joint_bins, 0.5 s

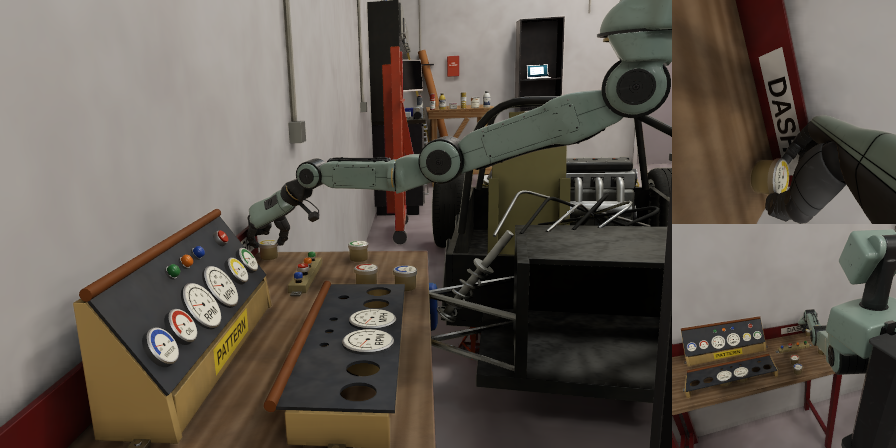R joints 22 64 27 -2 -41 -47, 895 -359 46, 13 -56 -81, 97 23 0, 31, tips 19 20 149, 20 87 150, 8 52 86, -13 49 76. Torso joints 571. Base. Camera 629 1192 450, 4 -97 -23, -100 -3 -5

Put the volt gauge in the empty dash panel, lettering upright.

128 125 145 129 114 127 35 128 130 127 128 126 127 128 128 124 128 129 125 128 128 128 128
